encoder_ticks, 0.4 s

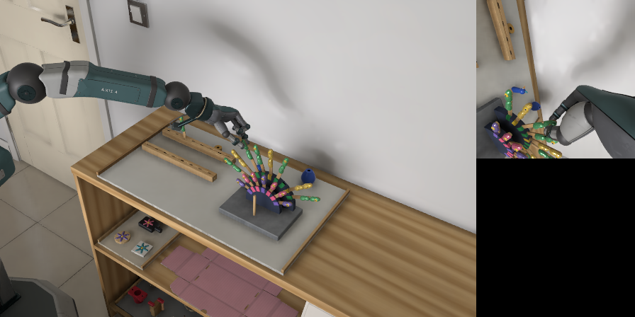R joints -46 58 50 16 -61, 656 582 191, 73 -1 -69, -1 100 -2, 2, tips 15 33 124, 16 56 126, 6 43 72. Torso joints 596. Base. Camera 1332 -408 1075, -45 64 -62, 82 57 0
1526,2712,2618,2228,1348,2,15,33,124,16,56,126,6,43,72,596,0,0,2048

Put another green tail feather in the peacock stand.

1532,2724,2622,2212,1348,0,15,34,124,16,54,126,6,43,73,596,0,0,2048
